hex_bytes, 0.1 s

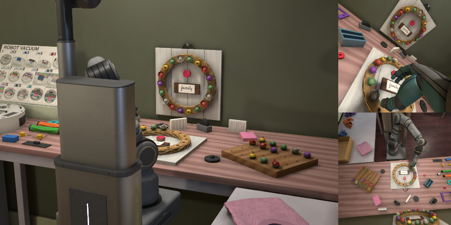R -173 469 1751, 0 100 0, 76 0 66, 48, tips 12 9 105, 20 69 105, 5 70 105. Base. Camera 1381, 0 25 97, 100 0 0

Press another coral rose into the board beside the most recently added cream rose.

80080080080080080066B800800800800800800800800800800800800
